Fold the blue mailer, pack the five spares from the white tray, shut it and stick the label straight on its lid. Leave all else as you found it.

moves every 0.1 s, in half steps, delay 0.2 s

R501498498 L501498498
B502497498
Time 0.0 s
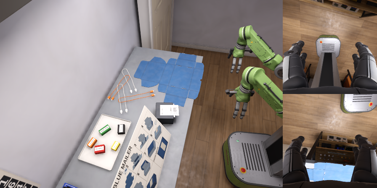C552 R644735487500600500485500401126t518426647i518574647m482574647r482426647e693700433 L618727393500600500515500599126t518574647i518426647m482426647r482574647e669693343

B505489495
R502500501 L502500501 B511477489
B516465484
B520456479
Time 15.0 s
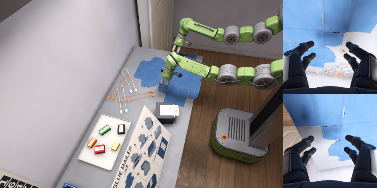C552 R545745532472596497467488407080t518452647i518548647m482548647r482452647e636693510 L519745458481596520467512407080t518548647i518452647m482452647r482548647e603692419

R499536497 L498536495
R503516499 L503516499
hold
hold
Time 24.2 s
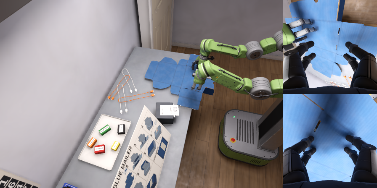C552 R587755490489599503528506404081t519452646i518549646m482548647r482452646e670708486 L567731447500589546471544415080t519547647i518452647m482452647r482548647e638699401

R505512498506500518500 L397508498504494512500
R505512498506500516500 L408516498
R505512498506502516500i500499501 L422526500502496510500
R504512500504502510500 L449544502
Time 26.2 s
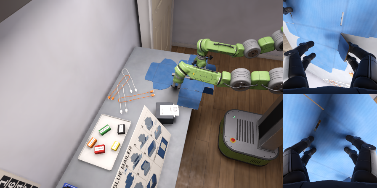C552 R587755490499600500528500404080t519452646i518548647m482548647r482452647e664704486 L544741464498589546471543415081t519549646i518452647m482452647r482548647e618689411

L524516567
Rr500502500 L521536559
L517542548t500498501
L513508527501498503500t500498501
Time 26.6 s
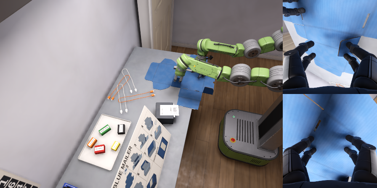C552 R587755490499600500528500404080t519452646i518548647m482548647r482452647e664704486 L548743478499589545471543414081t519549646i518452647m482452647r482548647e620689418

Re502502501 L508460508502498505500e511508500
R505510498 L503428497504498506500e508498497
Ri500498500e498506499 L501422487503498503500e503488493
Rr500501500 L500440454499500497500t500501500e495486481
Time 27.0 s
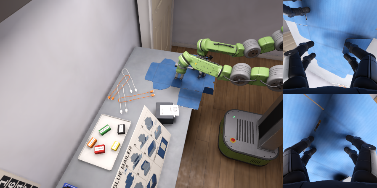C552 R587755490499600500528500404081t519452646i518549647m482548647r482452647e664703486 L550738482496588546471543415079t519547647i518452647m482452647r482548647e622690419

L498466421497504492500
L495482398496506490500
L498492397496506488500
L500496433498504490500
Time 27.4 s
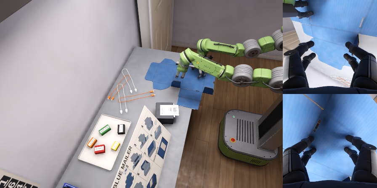C552 R587756490499600500528500404080t519452646i518548646m482548647r482452646e664704486 L549729468499589545471543415080t519548647i518452647m482452647r482548647e621688413

Rr500502501 L501498472
Ri500499501
L502500501
hold
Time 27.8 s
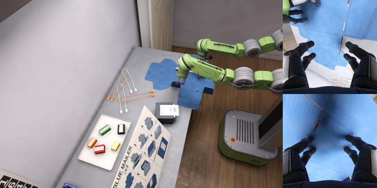C552 R587756490499600500528500404080t519452646i518548646m482548646r482452646e664704486 L549728459503590544471543415080t519548647i518452647m482452647r482548647e620687409

hold
L522510459501502498500
L542520420502502496500
Ri500498501 L552526402504502495500
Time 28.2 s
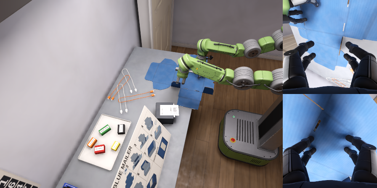C552 R587756490499600500528500404081t519452646i518549646m482548647r482452647e664704486 L551729456504590544471544415080t519548647i518452647m482452647r482548647e621688407

L552524402504502495500
L552524402502502494500
L552524402501502492500
L553524405501504492500
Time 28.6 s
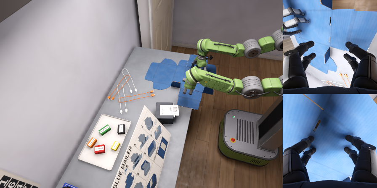C552 R587755490499600500528500404080t519452646i518548647m482548647r482452647e664704486 L561734435507588547471546416080t519548647i518452647m482452647r482548647e632696397

L552528407502504494500
Rr500502500 L544536421502502494500
L534548439
L520566467500502496500
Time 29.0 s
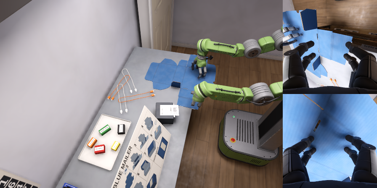C552 R587755490499600500528500404080t519452646i518548647m482548647r482452647e664704486 L572740416510587548472549418080t519548647i518452647m482452647r482548647e641700389

L512578492
Rr500503500 L511566515
Re503502499 L514544530e515534511
Re500508500 L514506539e508518508
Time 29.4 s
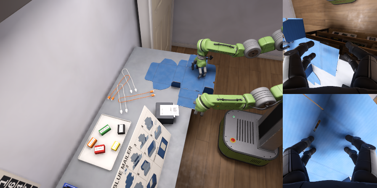C552 R587755490499600500528500404080t519452646i518548647m482548647r482452647e664703486 L575755413513587548472550418080t519548647i518452647m482452647r482548647e643706388

L514468539
L512434533
L510414528
Ri500499500 L501406533
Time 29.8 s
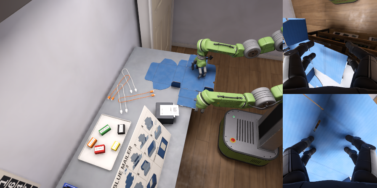C552 R587756490499600500528500404080t519452646i518548647m482548647r482452646e664704486 L577750421512587548472549418080t519548647i518452647m482452647r482549647e646707390

L497410544
L494416556r500498500
Ri500500501 L494424565
Rm500499500r500503501 L497432575504500500500r500497500
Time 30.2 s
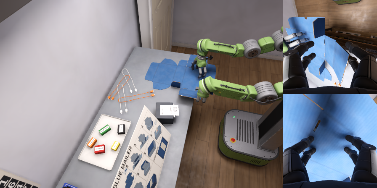C552 R587756490499600500528500404080t519452646i518548646m482548646r482452646e664704486 L577732429512587548472549417080t519548647i518452647m482452647r482550647e644697393

L498442582510500498500
Rr500503501 L500454587512500496500
L503468592515500495500r500499500
L503482597517500496500r500501500
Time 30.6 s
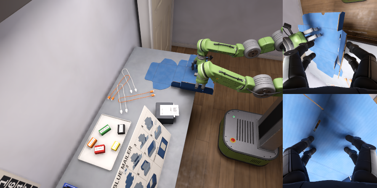C552 R587755490499600500528500404080t519452646i518548647m482548646r482452647e664704486 L576719446514584552473554420081t519549647i518452647m482452647r482548647e640690399

L504494593517500496500r500501500
Rr500503500 L505502571512500496500
L503500540507500499500t500498500
L497468501497500501500e491488505
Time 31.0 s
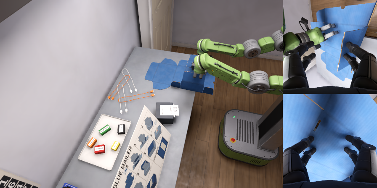C552 R587755490499600500528500404080t519452646i518548647m482548646r482452647e664704486 L577717465517578560475562426081t519549647i518452647m482452647r482548647e637690405

L496438472490500504500e487468499
L496446472491500505500e490470498
Re500508500 Le496484498
Lt500501500
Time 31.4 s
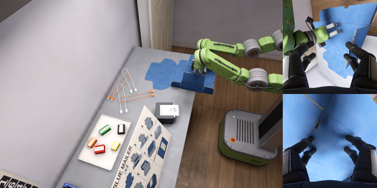C552 R587755490499600500528500404080t519452646i518548647m482548646r482452647e664703486 L576708463515581557474559424079t519547647i518452647m482452647r482548647e635686405

Rr500502500
hold
R506504500500502500500
R511472505498504499500
R521440511494510500500 L502504501497502503500
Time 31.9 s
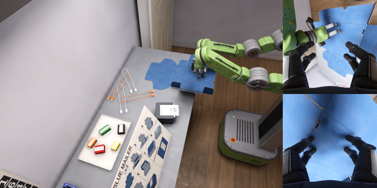C552 R587756490499600500528500404080t519452646i518548647m482548646r482452646e664704486 L576708462515581557474559423080t519548647i518452647m482452647r482548647e635685405

R544442529483524504500r500499500 L506536502483518510500
R571470547472536504500i500500499 L508572506470534520500
R584488557466544503500 L510592508461542525500
R586492558464546504500r500499500 L510596508461544527500
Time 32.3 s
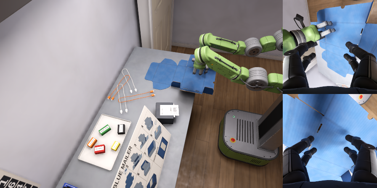C552 R593747494498600492516492402080t519452646i518548647m482548646r482453647e672702491 L576714462516586549464551422080t519548647i518452647m482452647r482548647e635687408

R588494559464546504500 L508596508461544527500
R583496555466544503500 L508596506461542527500
R569512542473536502500 L507596503466538525500
R550532525480526500500 L506594502472532521500
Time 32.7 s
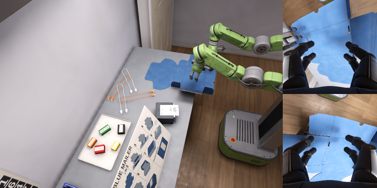C552 R611745506487594469486467407080t519452647i518548646m482548647r482453647e690705495 L577735463510598518433520428080t519548647i518452647m482452647r482548647e637696417

R524554506489516500500 L504582500484518513500
R503566488e509538493 L503566499495506507500e510520502
R489546463 L501538498
R485514448500500500500 L501512498
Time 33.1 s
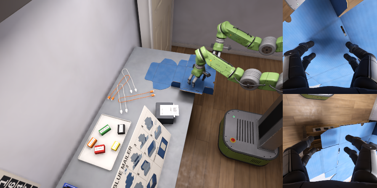C552 R619754510480590460471456415080t519452647i518548646m482548647r482452647e696710494 L578754464500600500420500441080t519548647i518452647m482452647r482548647e640704419

R489480459 Li500501500m500501500r500499500
R494454478
R494438482 L503510497
R490434472t500502500
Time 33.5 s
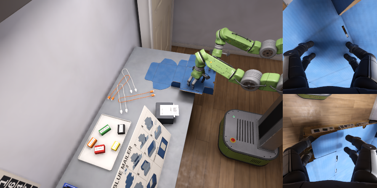C552 R617755501481590461471456415081t519451646i518548646m482548647r482452647e697710492 L578756464499600501419500441081t519548647i518451646m482451647r482549646e640704419

R486440457
R483450447t500503500 Li500501501
R481468438
R478486432t500501500 Li500502501
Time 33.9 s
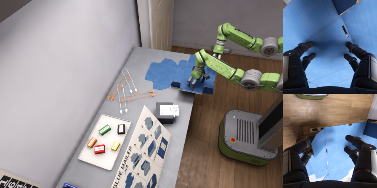C552 R614742495480590461471456415080t519451646i518548646m482548647r482451646e695705491 L578756464499600501419500441081t519548647i518451646m482452646r482549646e640704419

R476508433
R478528439 Lm500502500r500498501
R484544450
R489550463
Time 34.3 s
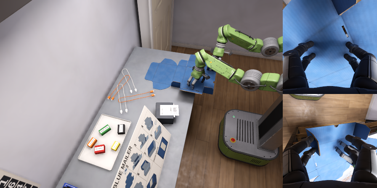C552 R609741481481590461471456415080t519451646i518548646m482548647r482452646e693706488 L578756464499600501419500441081t519548647i518451646m482451646r482549646e640704419

R496536479t500502501 Lm500501500
R499508491 Li500503501m500499500
R500474500 L503510497498500499500
R501446503
